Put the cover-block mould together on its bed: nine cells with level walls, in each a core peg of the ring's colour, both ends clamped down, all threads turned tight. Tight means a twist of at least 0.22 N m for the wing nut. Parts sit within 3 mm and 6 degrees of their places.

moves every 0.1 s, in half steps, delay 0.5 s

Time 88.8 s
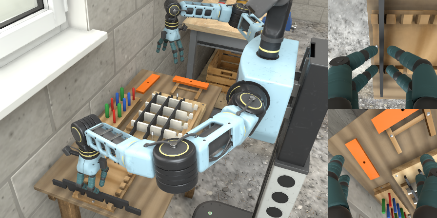C536 R514675595500600500563500422112t519434631i519566631m481566631r481434631e590628602 L455700420500600500536501593013t518514631i519485631m481485631r481515631e513627373

L502524498
hold
hold
hold
L502500500
hold
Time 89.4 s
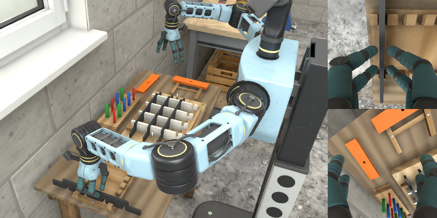C536 R514675595500600500563500422112t519434631i519566631m481566631r481434631e590628602 L455706419500600500536500593013t518514631i519485631m481485631r481515631e513629373

Lt500494500i500504501m500506500r500494500
hold
Lt500494500m500506500r500494500
Lt500496500i500505500m500501500r500494500
Lt500496498i500505498m500505498r500495498
Lt500491495i500513494m500514493r500487493
Lt500486492i500521489m500523488r500480488
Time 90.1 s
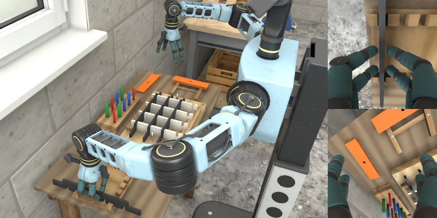C536 R514675595500600500563500422112t519434631i519566631m481566631r481434631e590628602 L455707420500600500536500593009t518512632i519487631m481487631r481513632e513629373

Lt500485492i500523487m500525486r500478487
L502486498m500524487
L502466498i500522488
L502440500
L502416500
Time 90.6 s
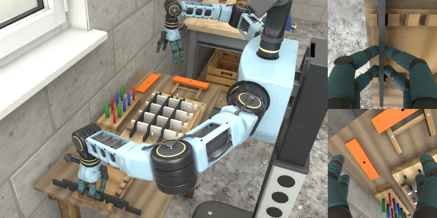C536 R514675595500600500563500422112t519434631i519566631m481566631r481434631e590628602 L455707420500600500536500593003t518508631i519489631m481490631r481508631e513629373

L507402507500492500500
L518398517500478498500
L536416540500466498500
L559448566500456498500e497482504
L578476587500454500500
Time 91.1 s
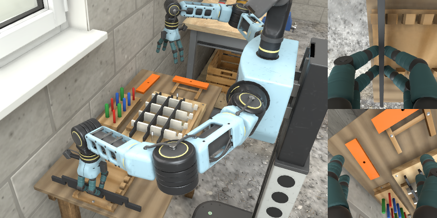C536 R514675595500600500563500422112t519434631i519566631m481566631r481434631e591628602 L455699419500600501536500593002t518508630i519490631m481490631r481508631e514628372

L588492598500452500500
L592498603500452498500
L592500603500450498500
L592500603500450498500
L592500603500452498500e455472554
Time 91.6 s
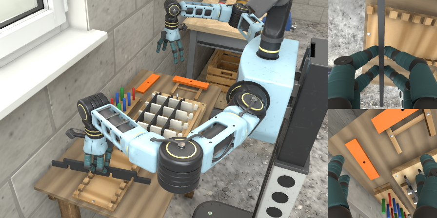C536 R514675595500600500563500422112t519434631i519566631m481566631r481434631e590628602 L463684429499600501514499599002t518508630i519490631m481490631r481508631e515625371

L592500603502452498500
L592500603502452498500
L593500603502450498500
L593500603502450498500
L592500603500452498500
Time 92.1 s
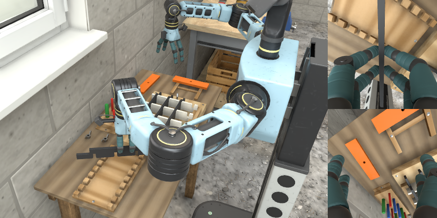C536 R514675595500600500563500422112t519434631i519566631m481566631r481434631e590628602 L482684450499600500479500598002t518508630i519490631m481490631r481508631e508621379

L592500603502452498500e462474620
L593500603502452498500
L593500603502450498500
L593498603502452498500
L592500603502452498500t500487494r500479489
